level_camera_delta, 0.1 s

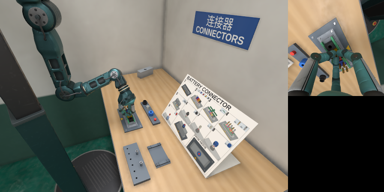R -105 569 651, -1 100 2, -77 -2 64, 3, tips 0 -8 152, 9 5 152, -9 5 152. Base. Camera 1432, -1 56 83, 100 2 0

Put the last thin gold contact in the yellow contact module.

R500502500500500500497t500508496i489494494m510493493 B500500500
